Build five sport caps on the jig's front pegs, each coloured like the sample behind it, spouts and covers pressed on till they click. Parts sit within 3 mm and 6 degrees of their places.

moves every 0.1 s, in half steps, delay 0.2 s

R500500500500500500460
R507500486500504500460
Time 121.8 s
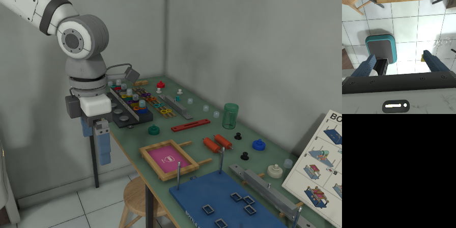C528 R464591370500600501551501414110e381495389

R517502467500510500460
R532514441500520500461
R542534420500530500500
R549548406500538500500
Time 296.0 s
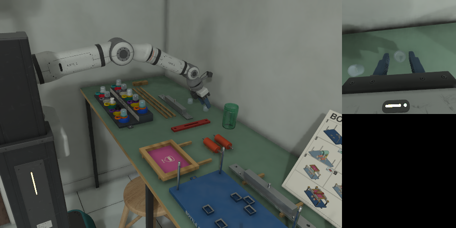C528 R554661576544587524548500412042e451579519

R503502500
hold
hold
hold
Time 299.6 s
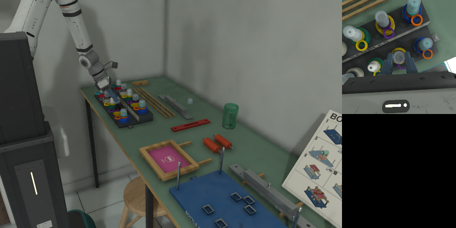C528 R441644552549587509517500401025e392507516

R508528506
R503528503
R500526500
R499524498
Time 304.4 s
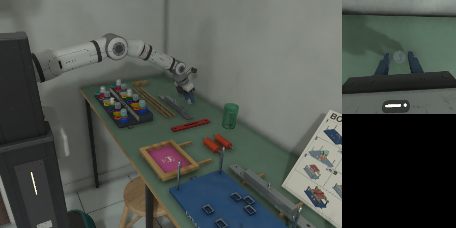C528 R534662598536589527560500420031e443575531

hold
hold
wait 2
R493472495500502500500
R482440489500504500500
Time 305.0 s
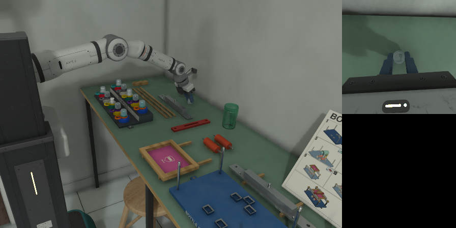C528 R534663598537589527560500420026e443576531

R460406481500506500500
R438396474500510500500
R414402471500512500500
R396416465500514503500
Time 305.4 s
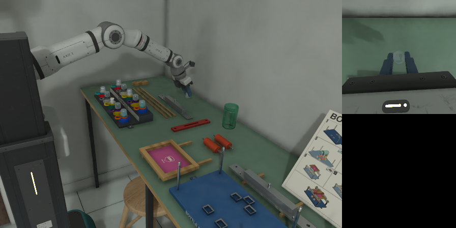C528 R527647595538589526556500417026e438555528

R382436464500516503500
R375452465498516501500
R369468464498516501500
R367478464500518503500
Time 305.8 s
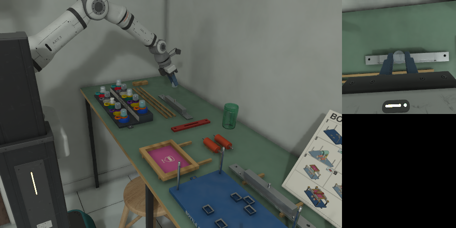C528 R505633588541589522547500412026e423530524

R365488465500518503500
R364496467500518503500
R364506467498518501500
R364512464498518501500
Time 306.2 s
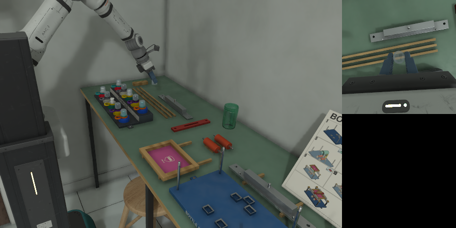C528 R478630581543589517536500407026e407515520

R365520465498516501500
R368526466500516503500
R372538467500514503500
R382546469498514501500
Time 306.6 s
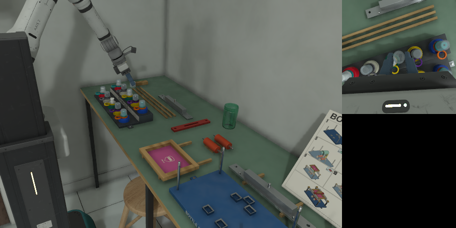C528 R451633575544589511525500403026e393508518

R410550477498510501500
R443546486498506501500
R475530492
hold
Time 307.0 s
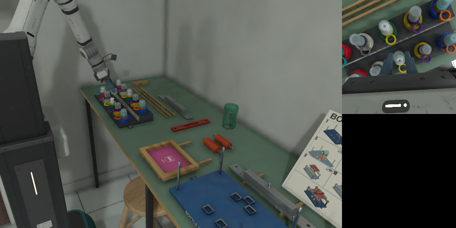C528 R432642570545589508518500402026e387509523

hold
R500500500
R500502500
R500512503
R502522506
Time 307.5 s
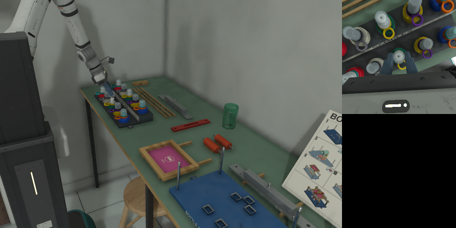C528 R431644570545589508517500402026e387510524

R502528506
R501528502
R499526498
R500524500
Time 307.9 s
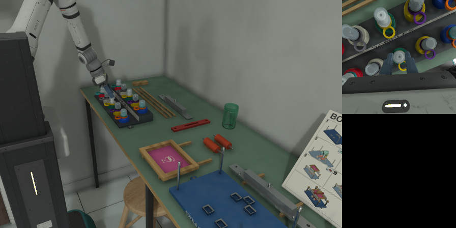C528 R432648571545589508517500402027e388513528

R500524500
R500520500
R500522500500500503500
hold
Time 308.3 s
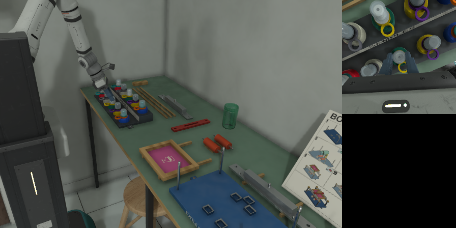C528 R432651571546588508517500402028e389515531

R500520500
hold
hold
R500512500
R500504500498500504510
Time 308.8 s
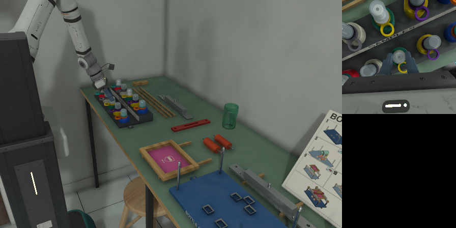C528 R432652571546588509517501402028e389515531

R500502500498500504509
hold
hold
R500494500
